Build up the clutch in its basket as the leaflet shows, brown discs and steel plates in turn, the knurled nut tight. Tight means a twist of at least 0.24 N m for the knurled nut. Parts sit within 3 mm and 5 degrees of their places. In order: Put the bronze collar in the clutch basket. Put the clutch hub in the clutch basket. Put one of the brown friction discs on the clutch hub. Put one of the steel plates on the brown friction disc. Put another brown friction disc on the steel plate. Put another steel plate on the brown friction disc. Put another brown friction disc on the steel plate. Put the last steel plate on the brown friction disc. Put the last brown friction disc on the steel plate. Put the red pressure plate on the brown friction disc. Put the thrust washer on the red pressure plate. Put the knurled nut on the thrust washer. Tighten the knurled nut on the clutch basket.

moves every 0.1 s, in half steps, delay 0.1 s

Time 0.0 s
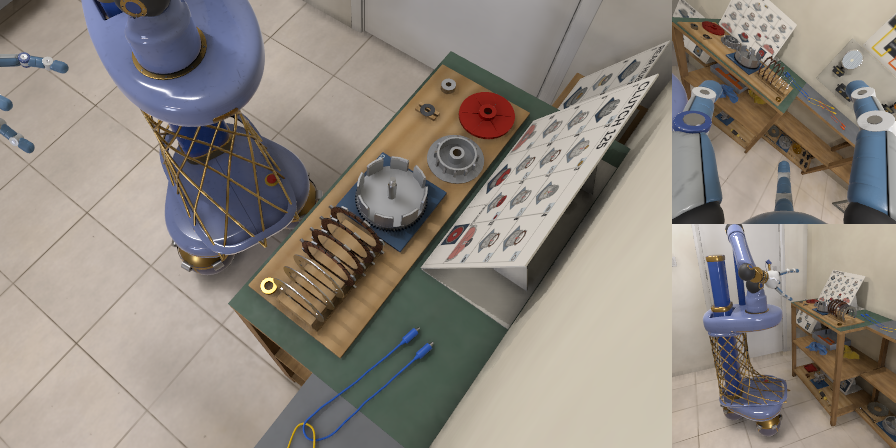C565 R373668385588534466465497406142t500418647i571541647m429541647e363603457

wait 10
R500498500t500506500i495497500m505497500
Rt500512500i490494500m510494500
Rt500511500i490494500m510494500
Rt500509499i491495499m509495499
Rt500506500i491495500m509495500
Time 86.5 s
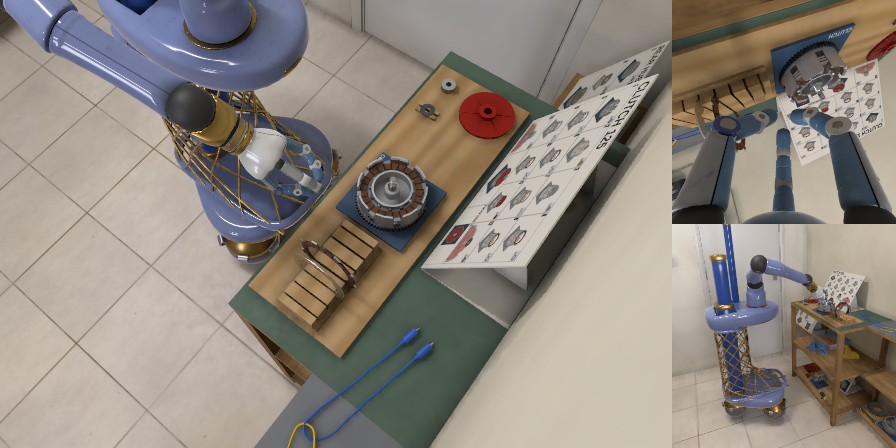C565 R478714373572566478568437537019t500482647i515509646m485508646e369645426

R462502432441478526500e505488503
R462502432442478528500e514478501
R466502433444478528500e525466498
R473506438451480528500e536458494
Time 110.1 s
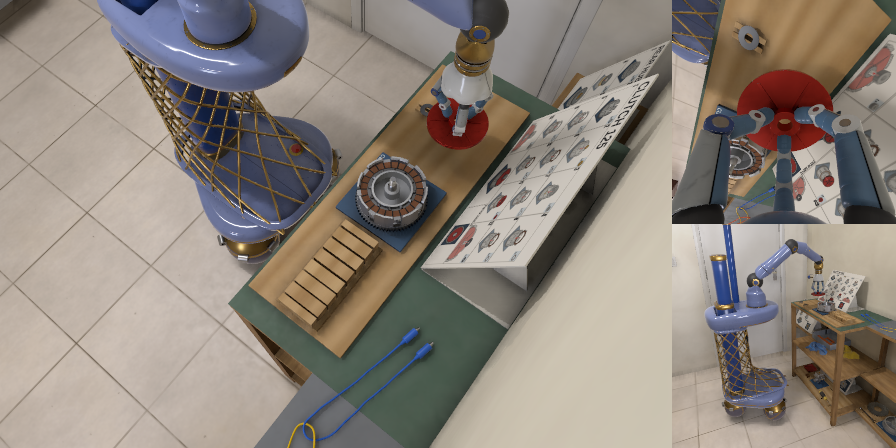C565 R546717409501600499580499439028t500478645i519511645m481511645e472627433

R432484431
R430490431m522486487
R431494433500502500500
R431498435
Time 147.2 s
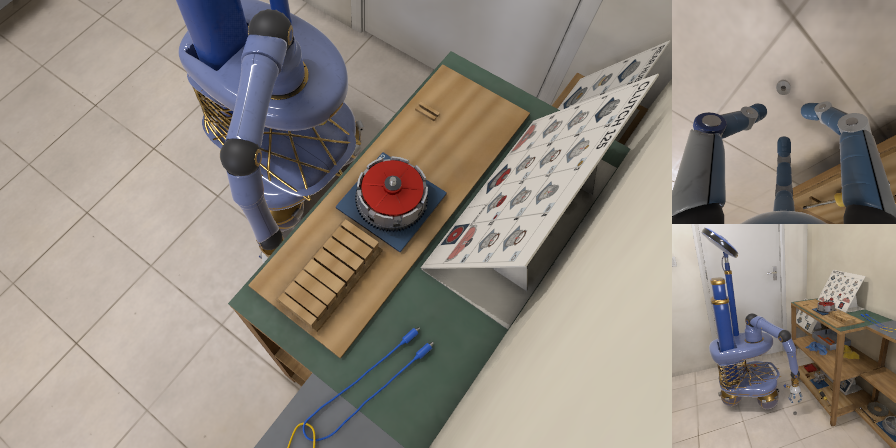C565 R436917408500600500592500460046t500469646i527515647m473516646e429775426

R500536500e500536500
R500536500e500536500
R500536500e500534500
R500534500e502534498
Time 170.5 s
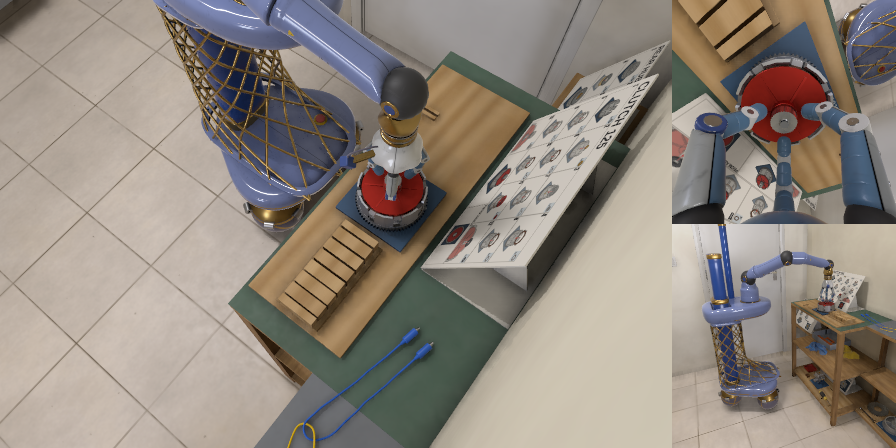C565 R517722381500600500494500600046t500469647i527516646m473516647e455646431

R500500500
hold
hold
R500506500t500503500i498499500m502498500
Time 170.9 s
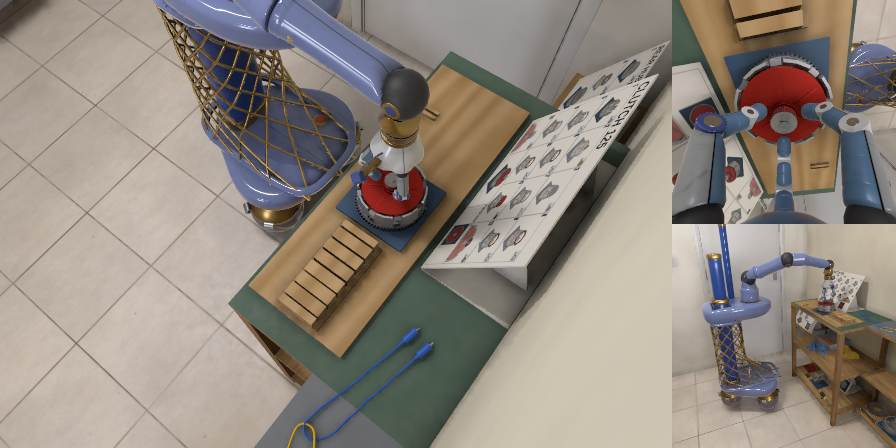C565 R517722381500600500477499597046t500469647i527516646m473516647e454647431

R498510500t500509500i493496500m507496500
R498508500t500512500i490494500m510494500
Rt500505500i491494500m509495500
Rt500505500i496497500m505497500
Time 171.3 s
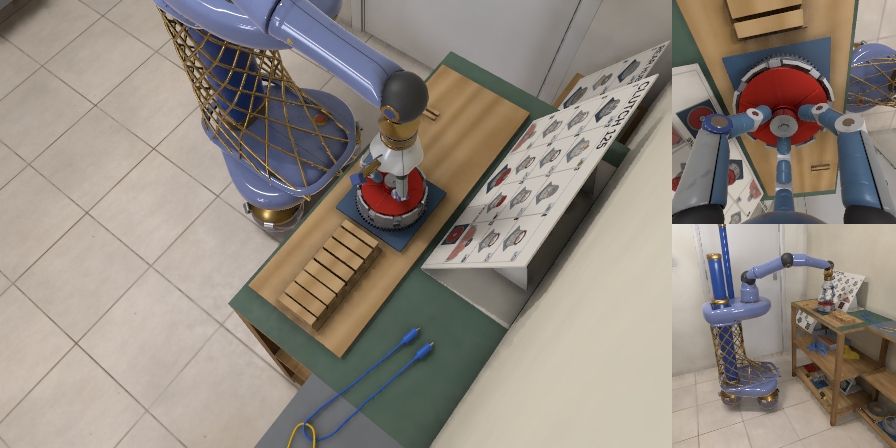C565 R517724381500600500477499597033t500477647i522513647m478512647e454648431

Rt500503499i497499499m503498499
Rt500509496i491496495m509495495
Rt500513494i485492492m515491491
Rt500514493i484491491m517490490
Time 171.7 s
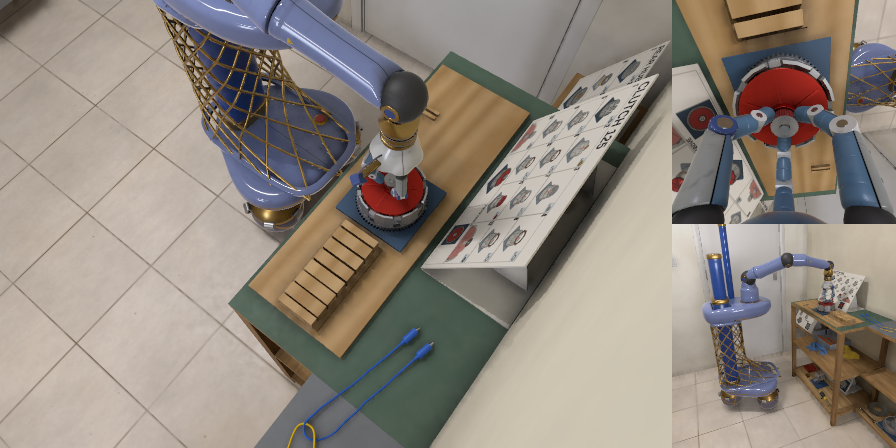C565 R517724381500600500477499597027t500480647i519511646m481511647e454648431

R500498500t500513494
R500496500m516491492
R500494500
hold
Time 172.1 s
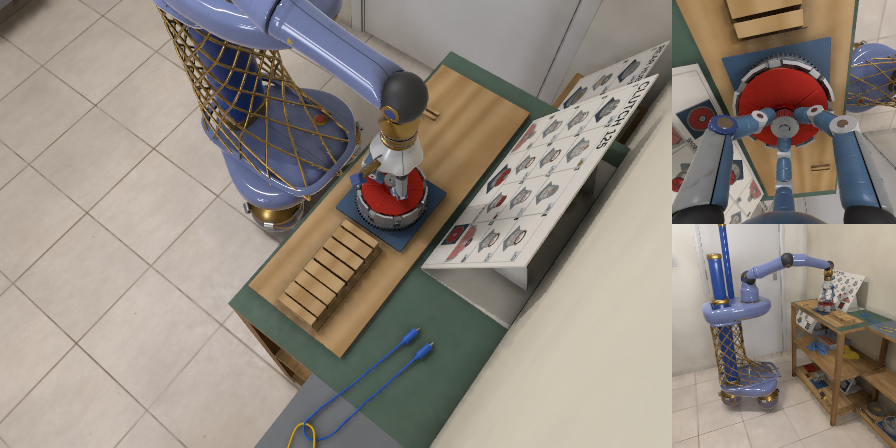C565 R517724381500600500477499597026t500481646i518511646m482511646e454648431

R500496500
hold
hold
hold
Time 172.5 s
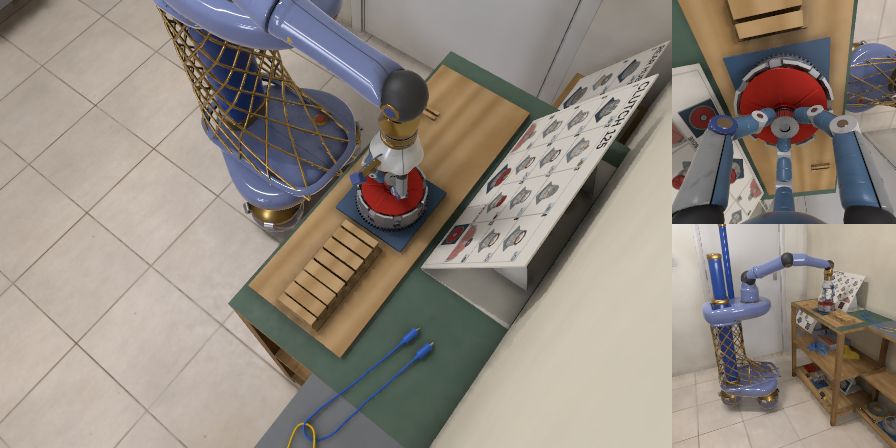C565 R517723381500600500477500597026t500481646i518511646m482511646e454647431

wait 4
R500492500500492500500
R500486500500482500500
R500482500500476500500
R500482500500472500500
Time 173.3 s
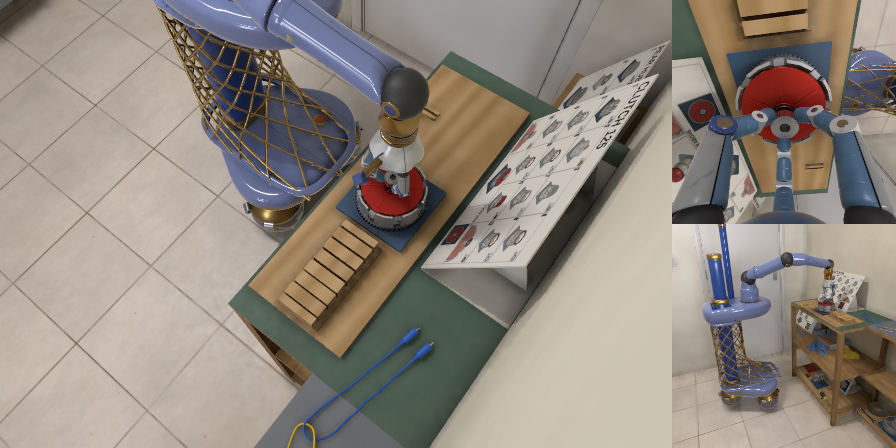C565 R517721381500600500468500595026t500481646i518511646m482511646e454647431

R500486500500472500500
R500492502500478500500
R500500502500488500500
R500506500
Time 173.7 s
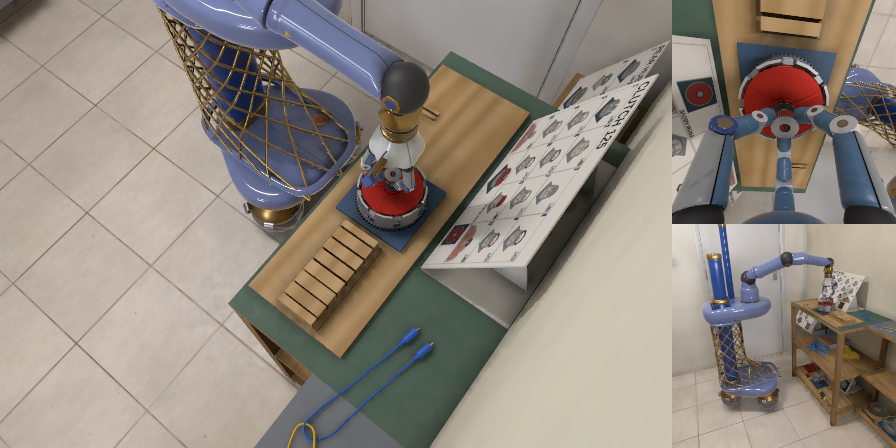C565 R517719381500600500451500587026t500481646i518511646m482511646e454646431

R500510500
R502512500
R500510500500504500500
R500506500500508498500m516490491
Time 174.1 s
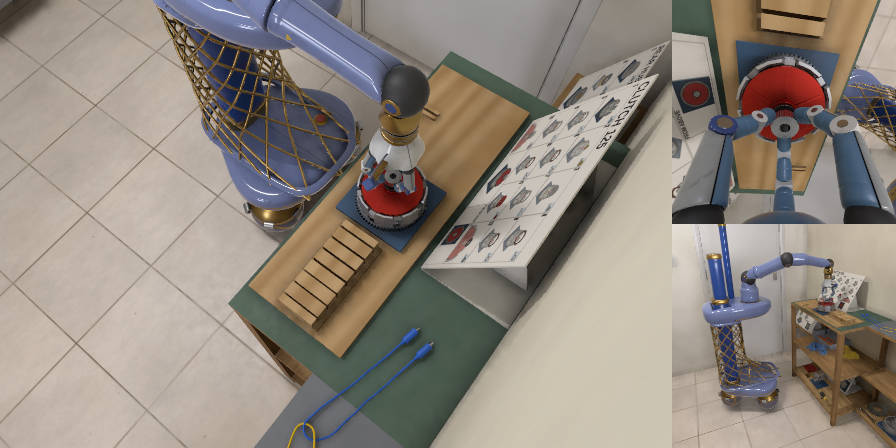C565 R517721381500600500451500587026t500481646i518511646m482511646e454647431

R500502500500516498500
R500502500500524500500
R500502500500530502500
R500502500500534500500
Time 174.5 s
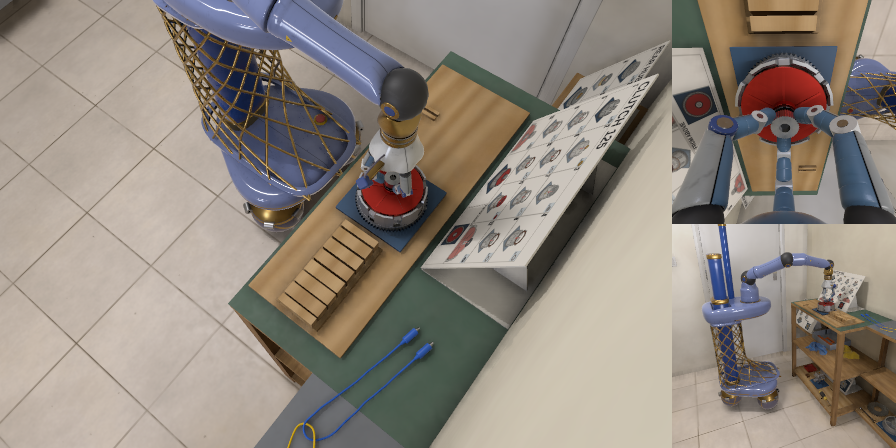C565 R517722381500600500465500594026t500480646i518511646m482511646e454647431

R500502500498536500500
R498502500500536500500
R500500500500536500500e500500500
R500500500500534500500
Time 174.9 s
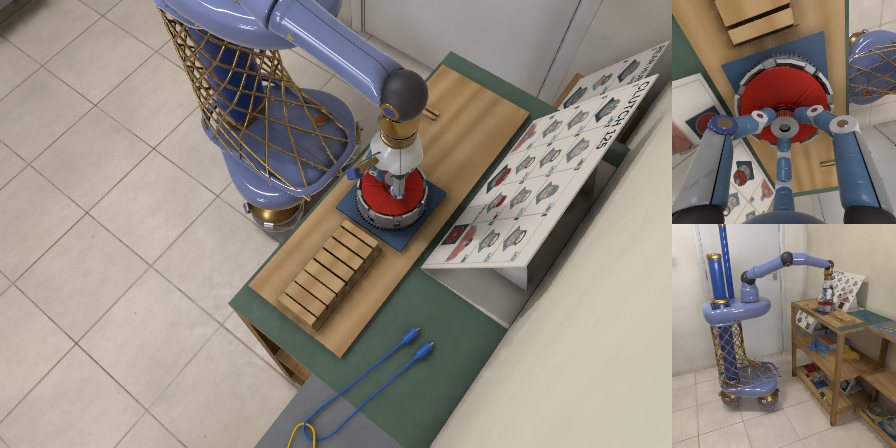C565 R517723381500600500492500600026t500480646i518511646m482511646e455646432

R500500500500520500500
hold
hold
hold
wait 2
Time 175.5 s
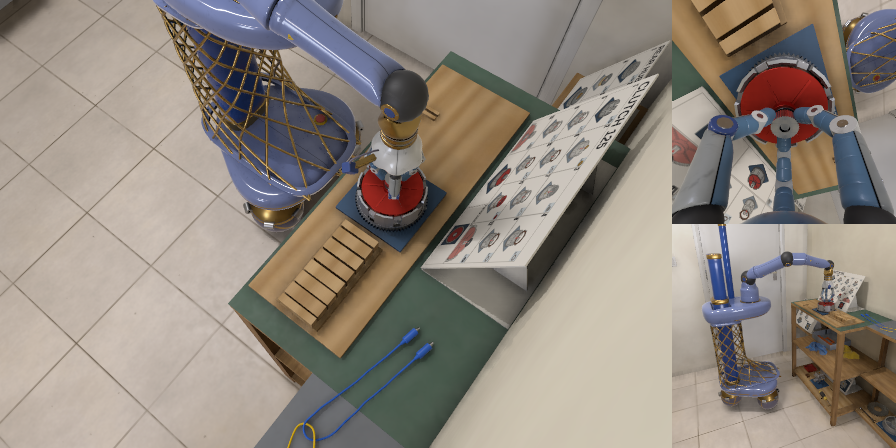C565 R517723381500600500504500600026t500480646i518511646m482511646e455646431

hold
R500476502
R501456504498502502500
R511460525488508508500
R521474550478516516500
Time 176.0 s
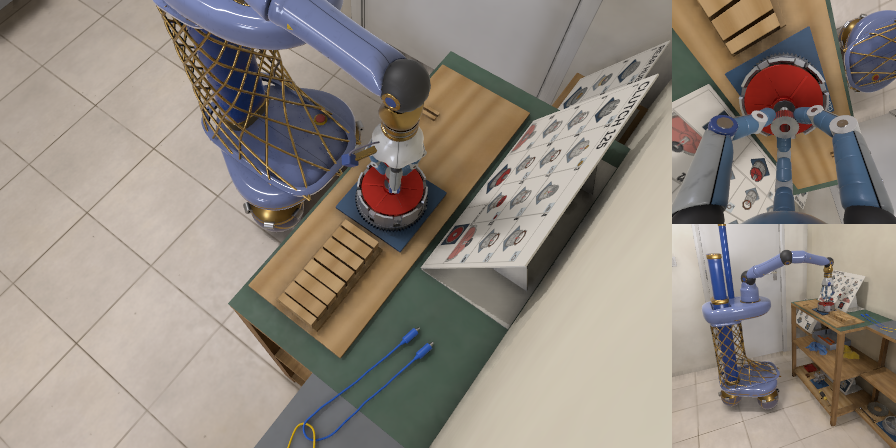C565 R518717383497600496507504600026t500480646i518511646m482511646e456640434

R529492572468520522500
R534504584464524525500e554446549
R537510588460526522500e570462551
R539512589458526521500e583476552
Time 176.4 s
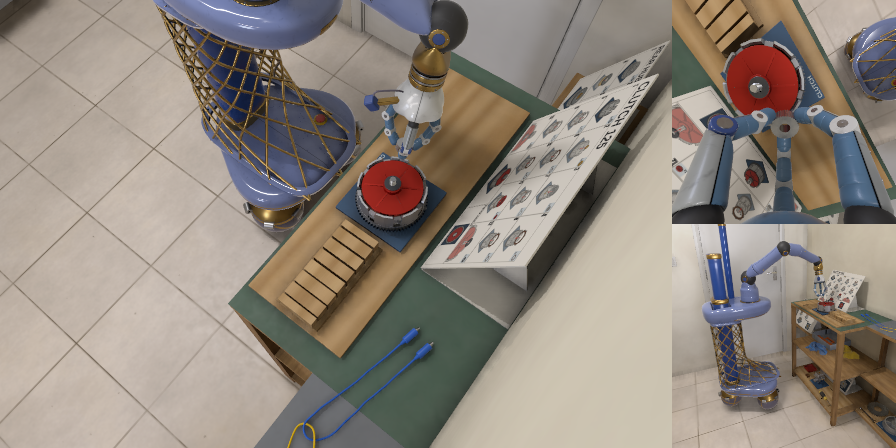C565 R524717400479594472521532592026t500481646i518511646m482511646e467628445

R539516589457524519500e592494548
R540522585457520517500
R539530581462518516500
R538534576464518512500
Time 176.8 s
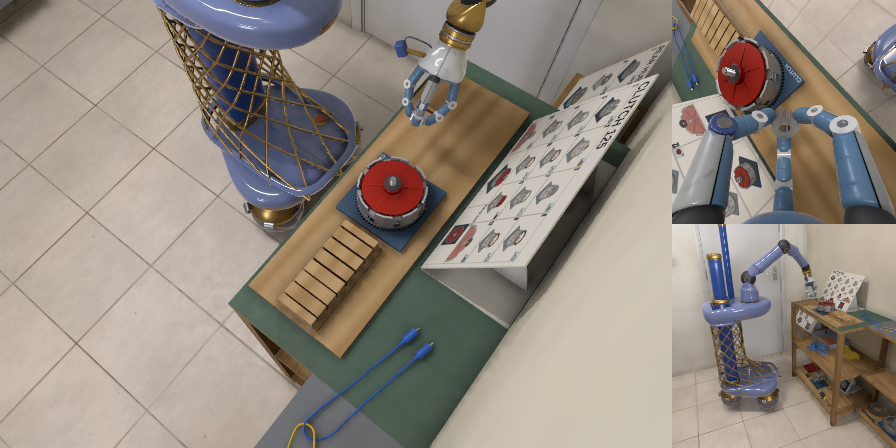C565 R531722418461577450529562573026t500481646i518511646m482511646e488630455

R537536570465514510500
R536538568467512509500
R536540566469510509500
R535540563470510507500e574574545
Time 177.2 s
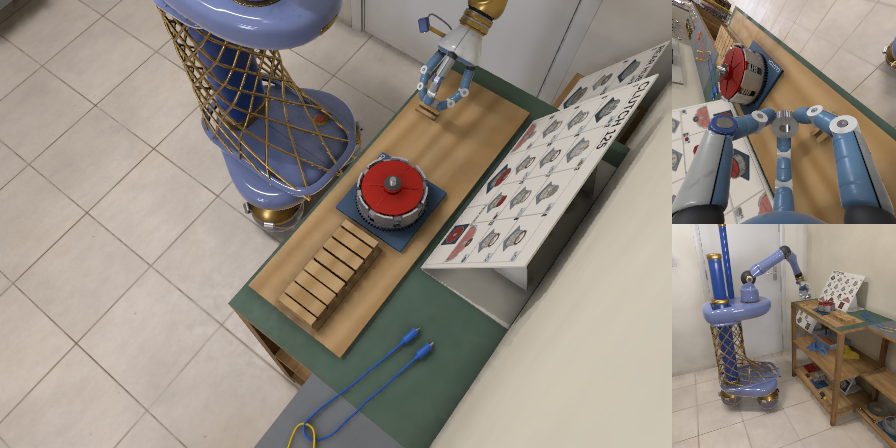C565 R538729431451561438530578554026t500481646i518511646m482511646e503638463

R529534552472508506500
R520526539479504503500
R511514523489502502500
hold
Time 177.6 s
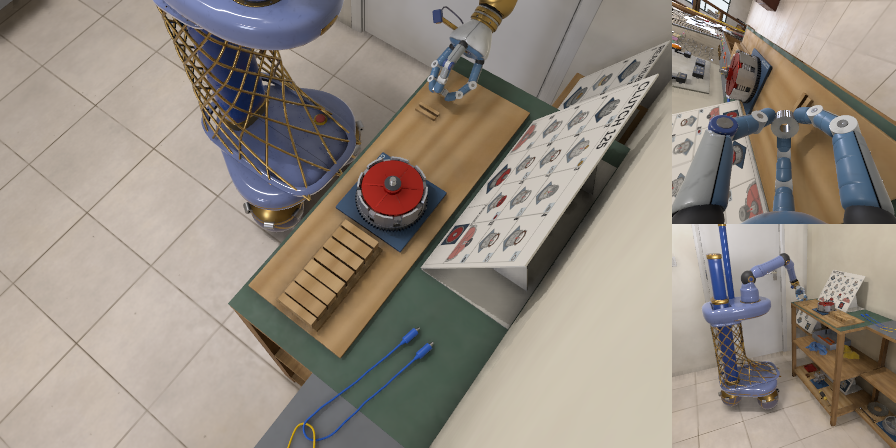C565 R544735441445547431529588537026t500481646i518511646m482511646e517654473

hold
hold
hold
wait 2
R491510496
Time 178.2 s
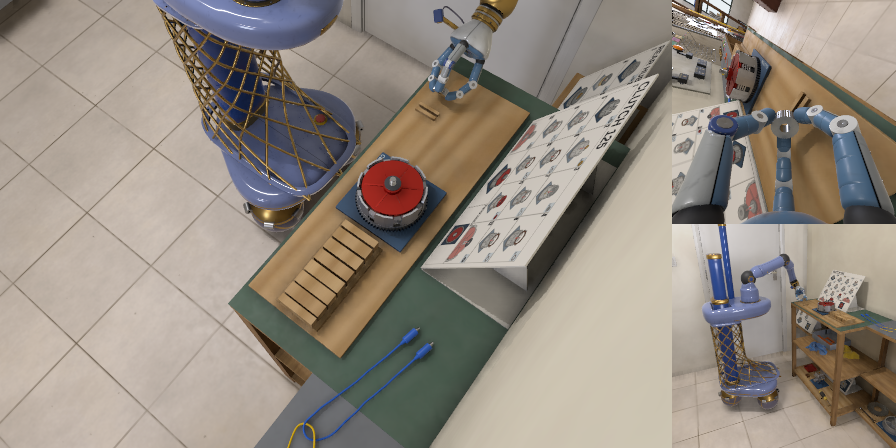C565 R544735441445547431529588537026t500481646i518511646m482511646e517654473

R483520492
R482524490
R483524492
R489520495
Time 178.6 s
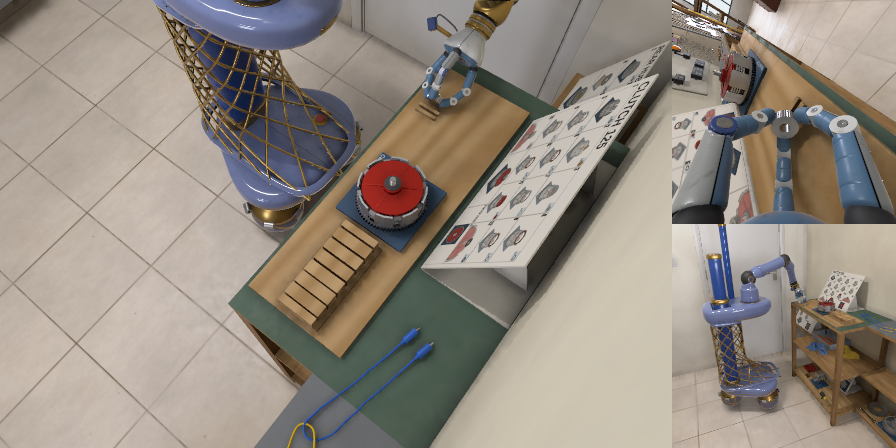C565 R541740440445547431529588537026t500481646i518511646m482511646e517655472

R495516497
hold
Rm515490492
hold
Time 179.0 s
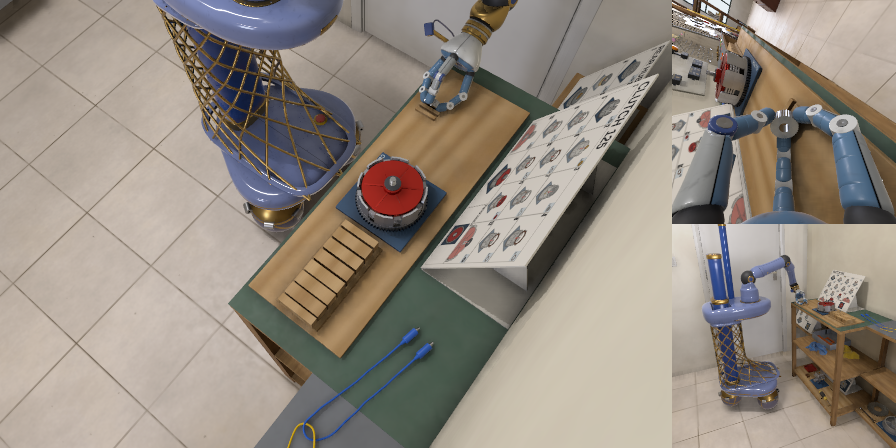C565 R540742439445547431529588537025t500480646i519509646m482510646e517656471

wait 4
Rt500507498i492496497m508495497
Rt500499500i499500500m501500500
R498500498i501501500m499501500
R498498498t500499499i501501500m498501500
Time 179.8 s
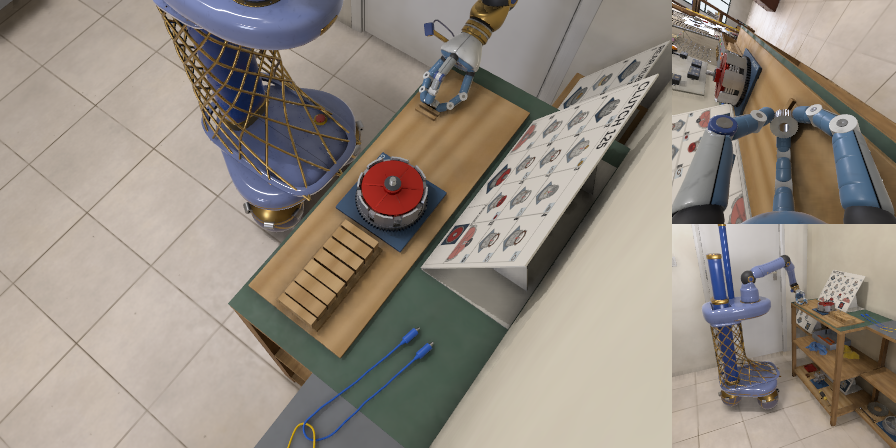C565 R540742439445547431529588537027t500479647i519509646m482510646e517656471

R498496498t500499499i501502499m498501500
R498496500t500498500i502502500m497501500
R498494500t500491500i508505500m491505500
R498494500t500491500i509506500m490506500
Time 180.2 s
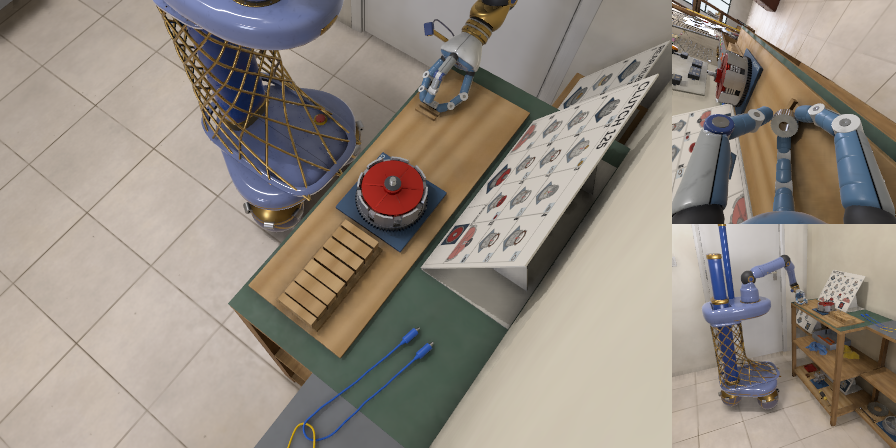C565 R539742439445547431529588537032t500477646i521511646m479512646e517656471

R500496500i506504500m493504500
R500496500t500497500m498502500
R500496500508500494500
R498498500515500487500
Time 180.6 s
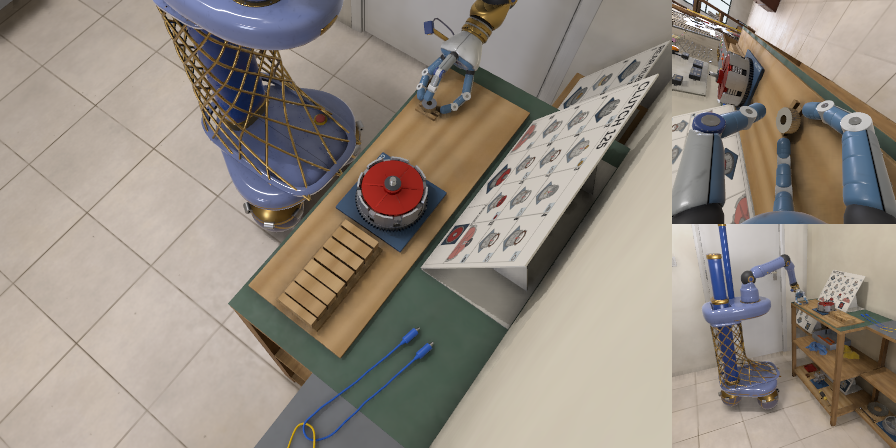C565 R539741439445547431529588537050t500468646i529516646m471516646e516655471

R498496498525500479500e459458462
R499496496535500473500
R495494495542500467500
R495494495549500464500
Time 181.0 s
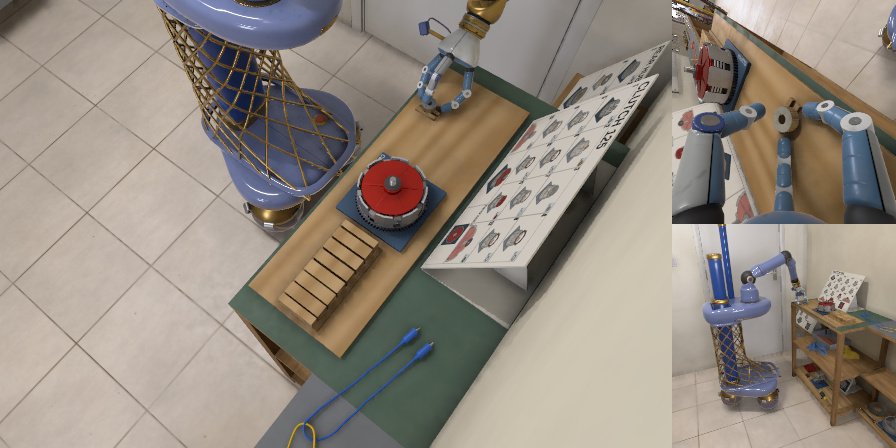C565 R539741439454566441541575552050t500467646i529516646m472517646e508646464

R495496495552500461500
R494498492552502459500e392466432
R493498494550502462500e394484435
R495498495545500465500e401500441
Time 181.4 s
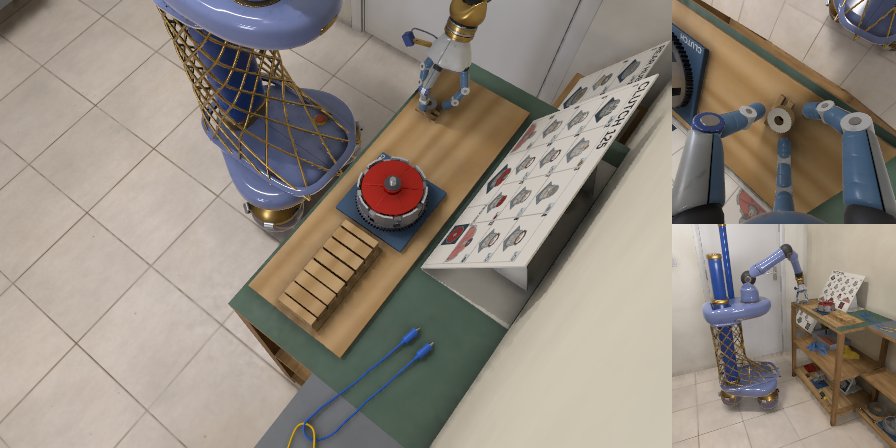C565 R539740439477593472558537573050t500467646i529516646m472517646e488635451

R497500495537500472500
R497500495528500478500
R498500498515500487500
hold
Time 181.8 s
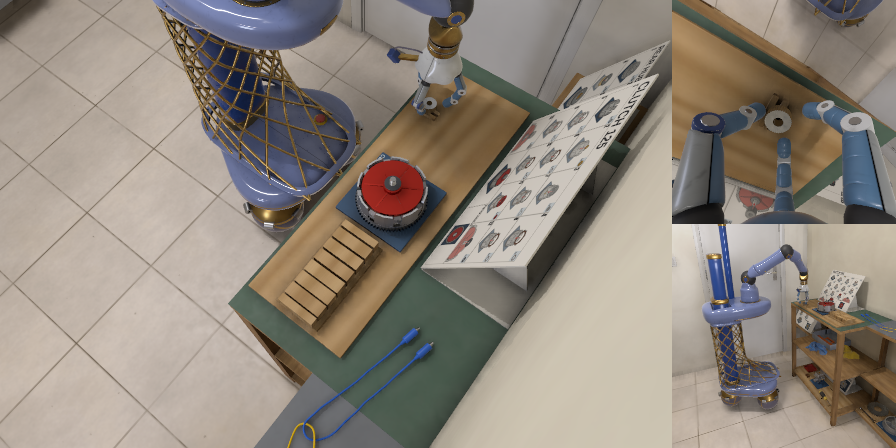C565 R539740439499600499562501578050t500467646i529516646m472517646e469636440

hold
hold
hold
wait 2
R495504493t500504500i496498500m503498500
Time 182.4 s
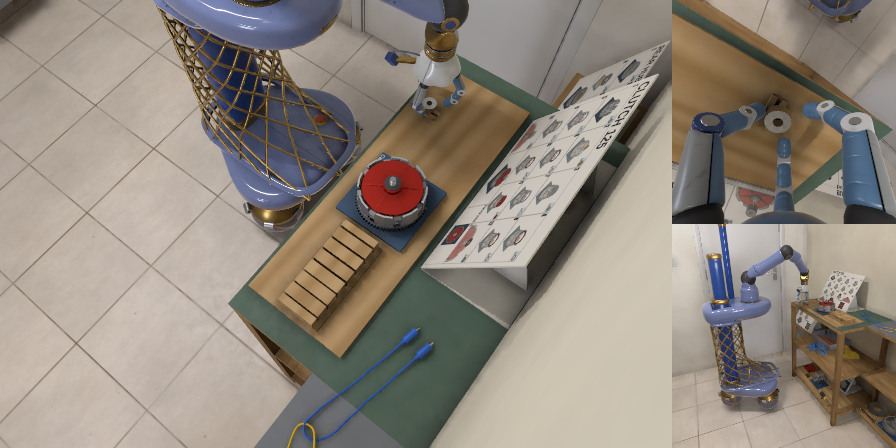C565 R539740439500600500562500578050t500467646i529516646m472517646e469636440

R492508488t500507498i491495498m509495498
Rt500501500i499500500m501499500
R498500498t500503499i496498499m504498499
Rt500511497i487493495m513492495
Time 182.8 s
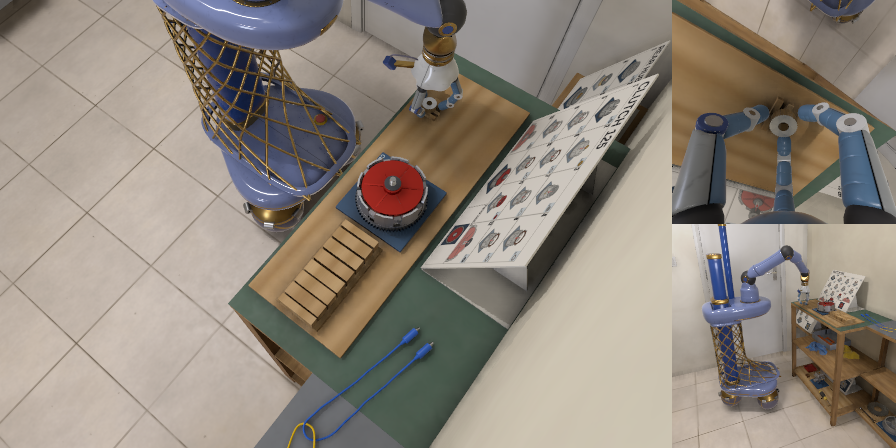C565 R538741437500600500562500578039t500472645i523513645m477514645e468637439

Rt500502500i497499500m503498500
Rt500498502i502501502m498501502
Rt500498501i502501501m498501501
Rt500506499i494496498m507496498
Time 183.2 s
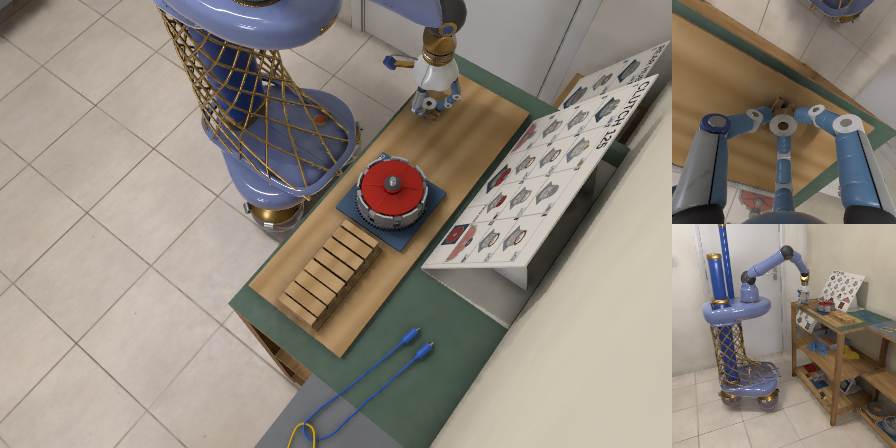C565 R538741437500600500562500578032t500475646i520512645m480512645e468637439

Rt500512496i486492494m514492494
Rt500500501i501501502m499501502
Rt500501500i499500500m501500500
Rt500506498i493496497m507496497
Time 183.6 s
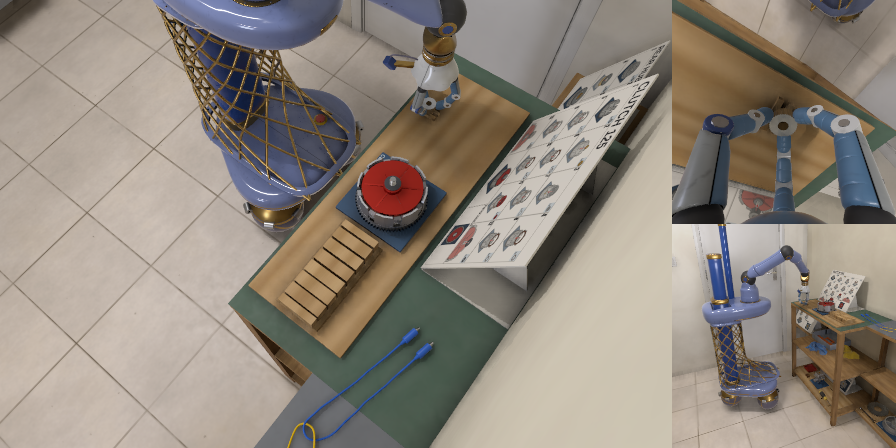C565 R538741437500600500562500578027t500477646i518510645m482510645e468637439

Rt500511495i486492492m514492492
Ri487492493
Rt500511495i486492493m514492493
Rt500511496i486492494
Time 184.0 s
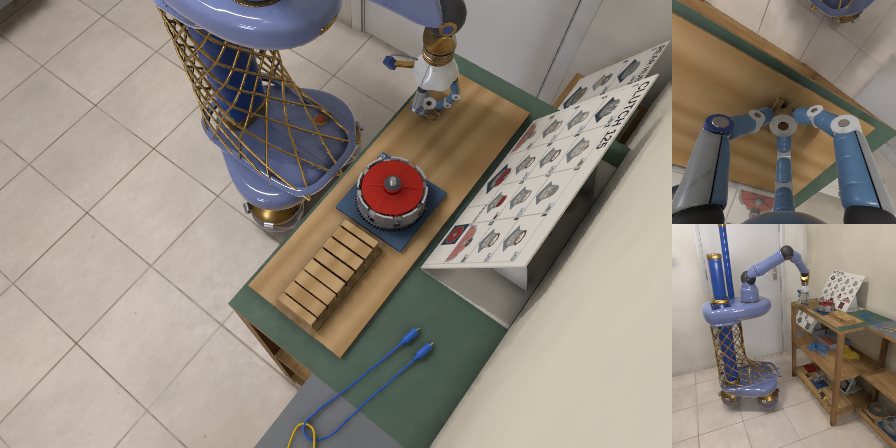C565 R538741437500600500562500578026t500478645i518510645m482510645e468637439

hold
hold
hold
hold
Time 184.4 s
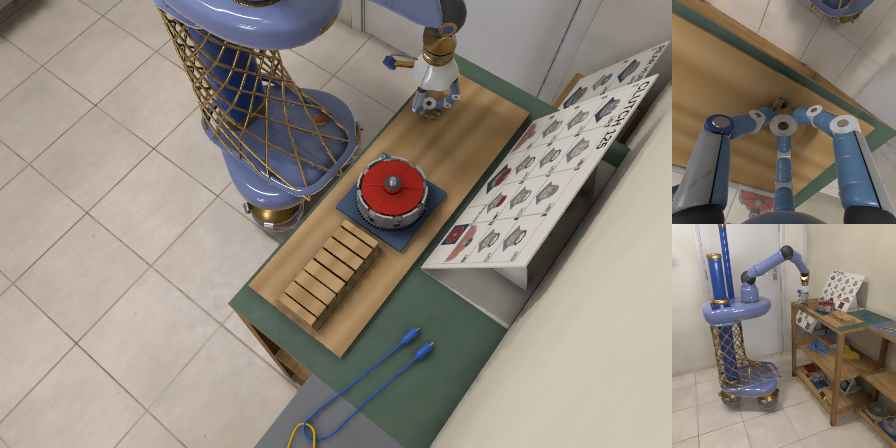C565 R538741437500600500562500578026t500478646i518510645m482510645e468637439

R500498500
R500494500
hold
hold
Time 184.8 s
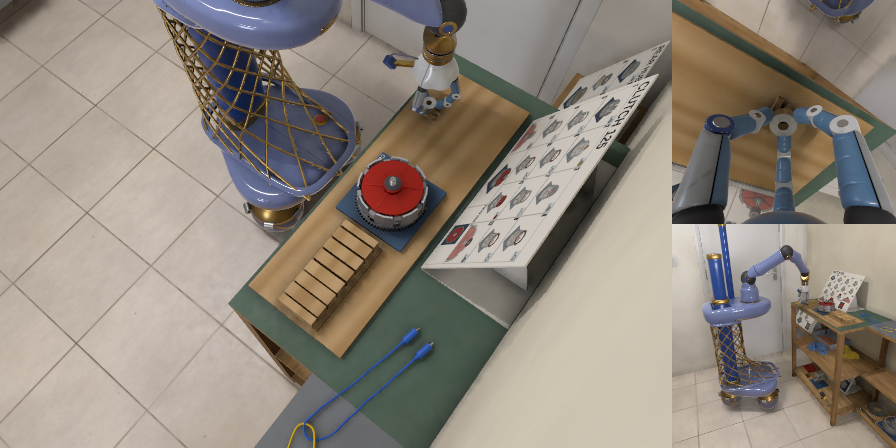C565 R538741437500600500562500578026t500478646i518510645m482510645e468637439

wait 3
R502490502490500506500
R505480505482500514500
R506482508475500519500
R507488506470500522500
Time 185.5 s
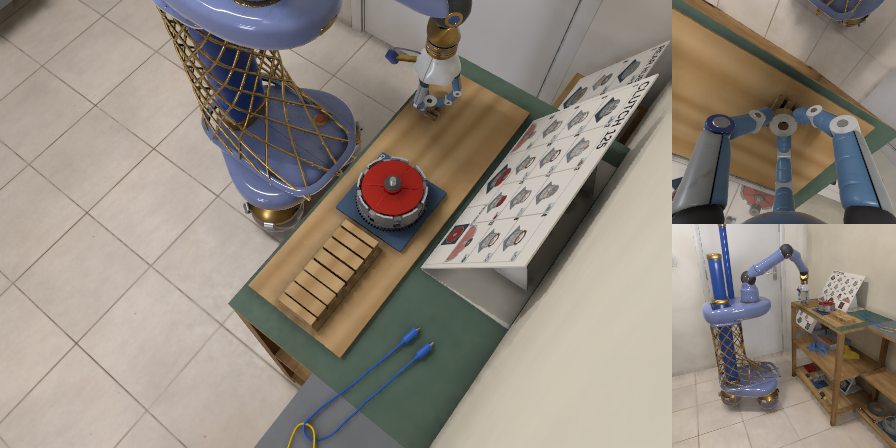C565 R538739437495600494562508578026t500478646i518510645m482510645e472634442

R506496508467500527500
R508502510465500529500
R508502510465500529500
R508502510463500528500e577532540
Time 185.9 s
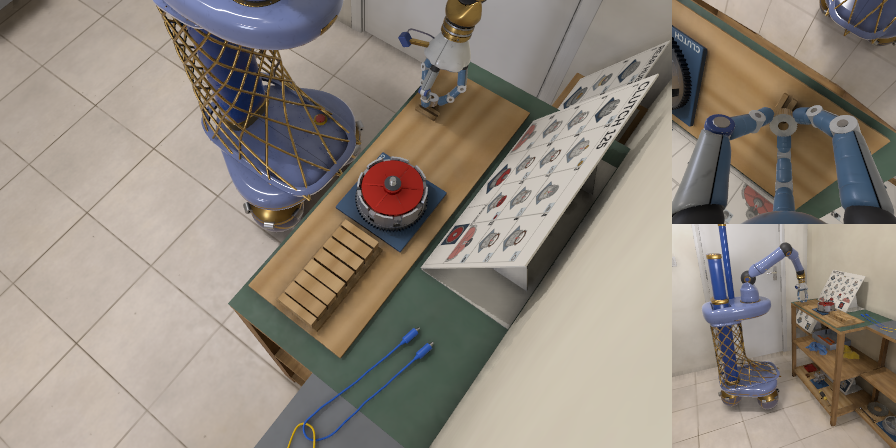C565 R539738438474591468556541571026t500478646i518510645m482510645e491634454

R508504508463500528500
R506506508463500528500
R506506510463500528500
R506506510465500529500i486492492m513492494
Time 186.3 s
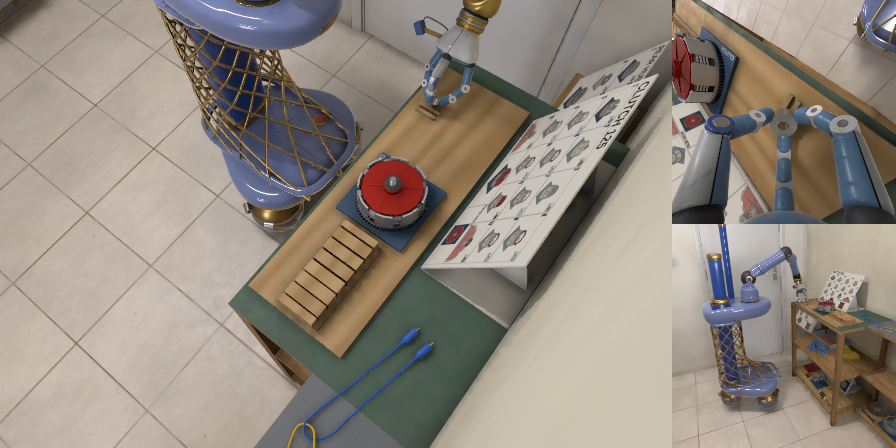C565 R540738439458574448546567558026t500479646i518510645m482510645e503641461

R506506510465500529500
R506506508465498527500
R503510505473498520500
R500516500480500516500
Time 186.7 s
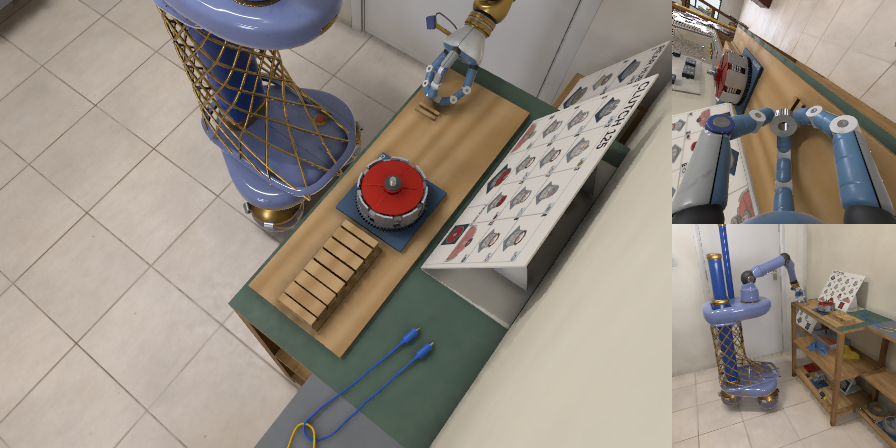C565 R541739440445548432530588538026t500479646i517510645m482510645e517654472

R495516495488500508500e518528520
R493514494e507504514
R495508497
hold
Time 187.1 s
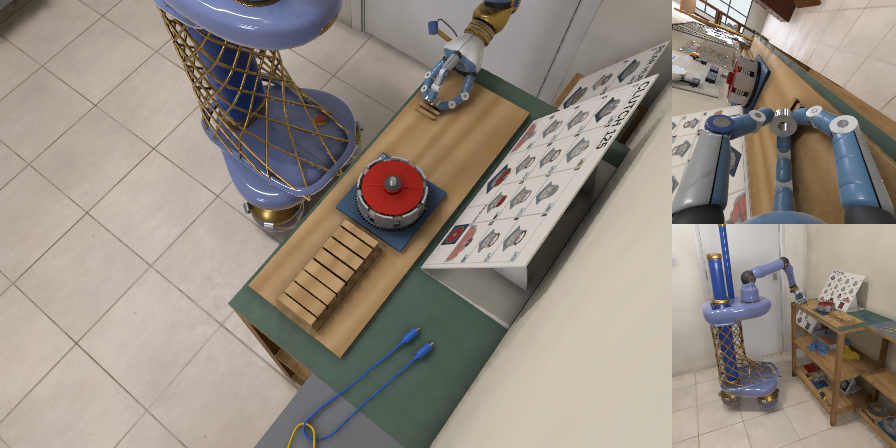C565 R540742440442537427524593529026t500478646i517510645m482510645e521660476

hold
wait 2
Rt500512495i486494494
hold
hold
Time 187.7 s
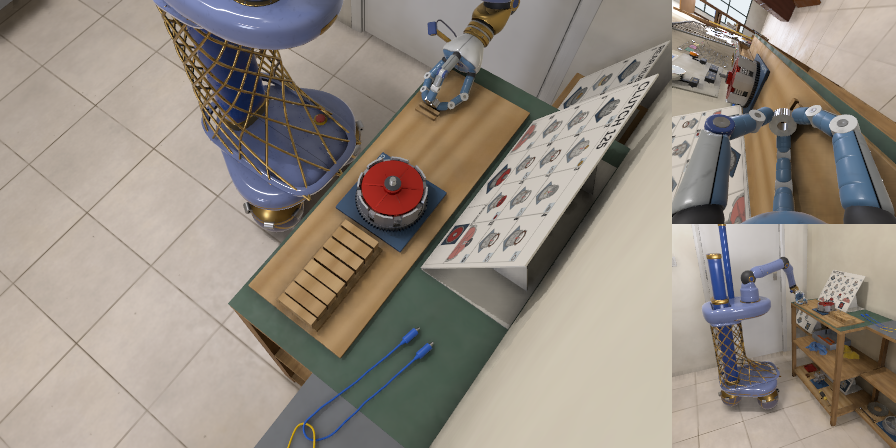C565 R540742440442538428524593529026t500478646i517509645m482510645e521660476

Rt500506498i493497497m507496497
Rt500499500i500500499m500499500
Ri501500500m499500500
Rt500499500i501501500m499501500
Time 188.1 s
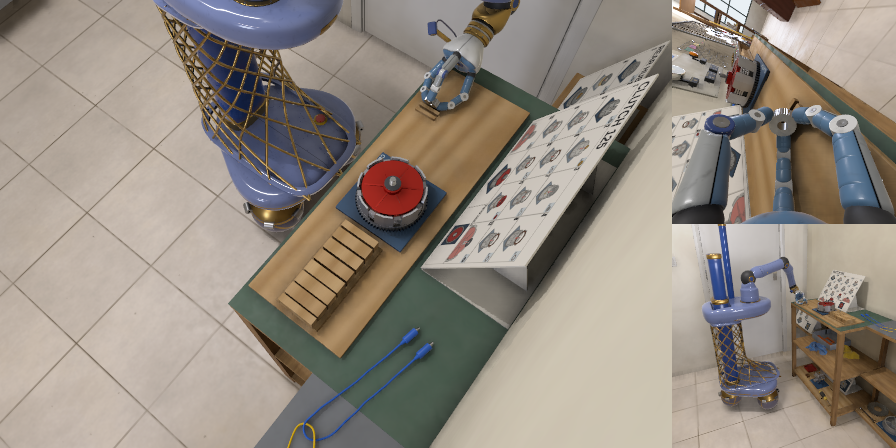C565 R540742439442538428524593529027t500477646i518509645m482510645e521660476

Rt500499500i502502500m498502500
Rt500498500i503503500m498502500
Rt500492500i509507501m492506501
Ri511509502m490507501
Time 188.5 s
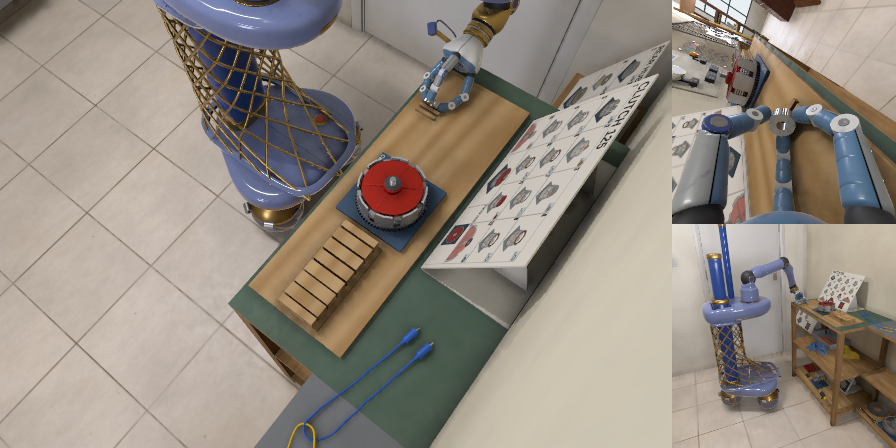C565 R540742439442538428524593529030t500475647i519509645m480510645e521660476

Ri512510502m489508501
Ri511511502m491508501
Ri510511502m492508501
Ri509512502m494508501
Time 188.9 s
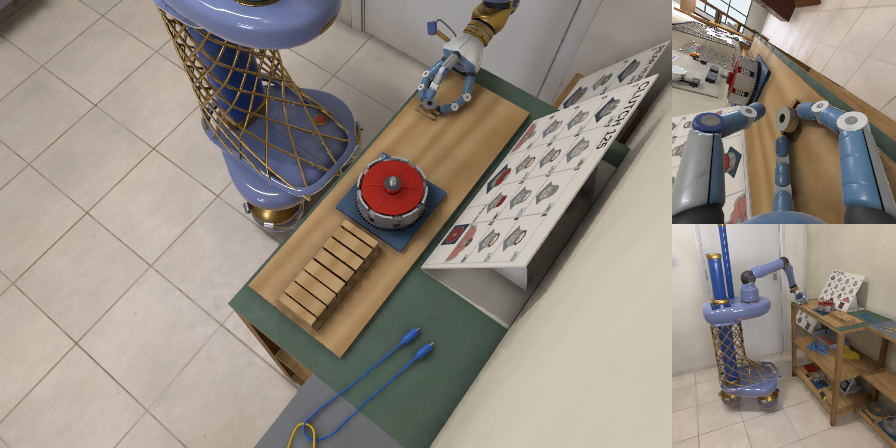C565 R540741439442537427524593529046t500467647i526512645m472514646e521660476

Ri509512502m495508501
R500506500i508513501m496508501
Ri508513501
R500504500i507514501m497508501
hold
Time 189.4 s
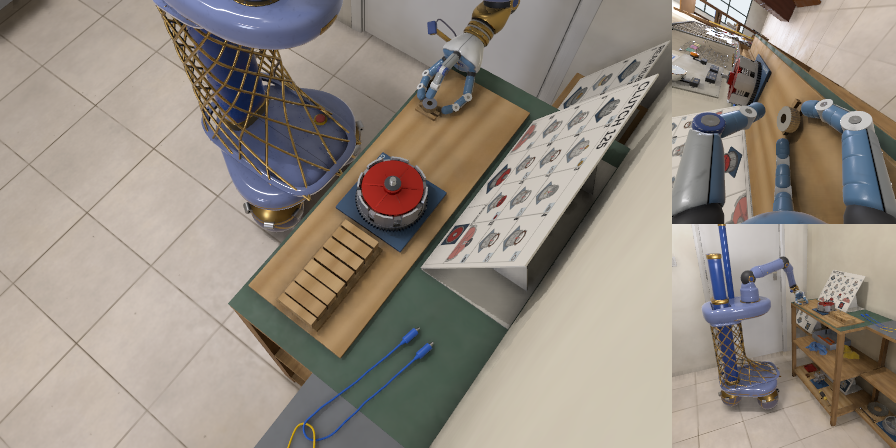C565 R540741439442538427524593529052t500467647i530515646m469516646e520659476

R500504502m498507501
R500502502i505513501
R502502502m499506501
R502502502i504512501m500504500
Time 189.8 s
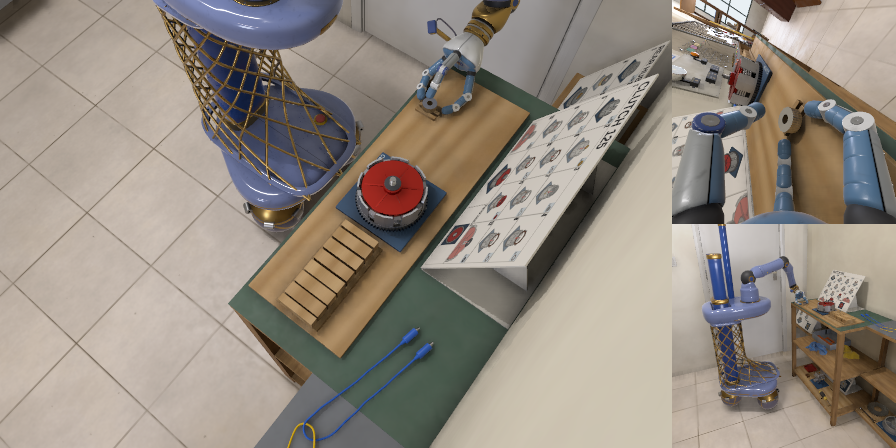C565 R540740439442538427523593529055t500467647i531518647m469519647e520659476

R502500502i503511501m501503500
R500500502505500497500i502510501m501502500
R500500500512500491500i500508500m501500500
R498500498523500481500i500506500m502498500
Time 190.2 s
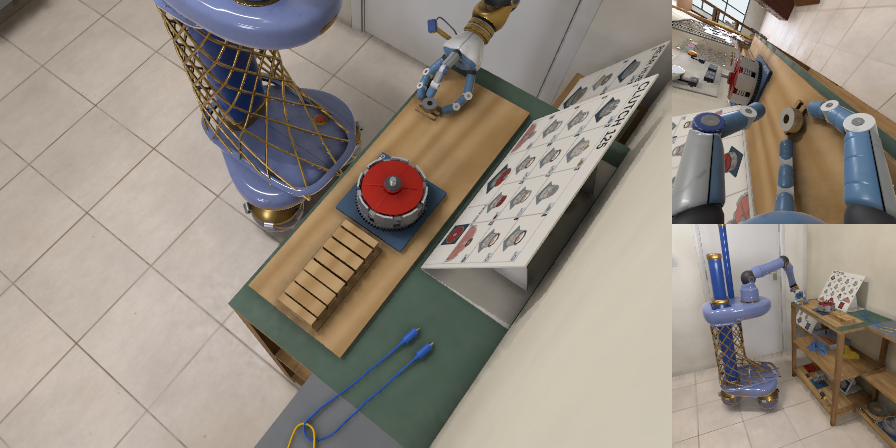C565 R540740439443540428525591532056t500467647i532520648m469521647e520658476

R497498497535500473500i499505500m502497500
R495496495543500465500i499505500m501496499
R495494495550502460500i499504500
R494494492555502457500i499503500e401432430
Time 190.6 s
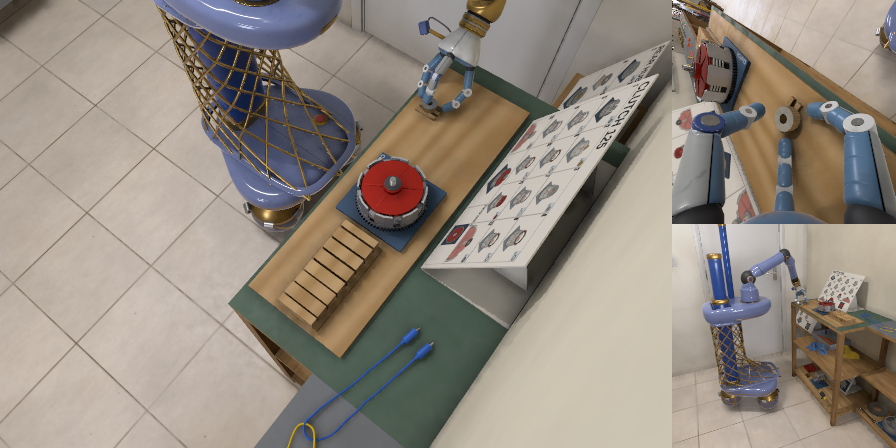C565 R540740439455569443543572555053t500467647i530521647m471518647e510644468

R492494490555502455500i499501500m500499500e390446426
R492494492555500457500i499496500e387460429
R494496492552500459500i499494500e392480434
R494498492545500465500e405498441
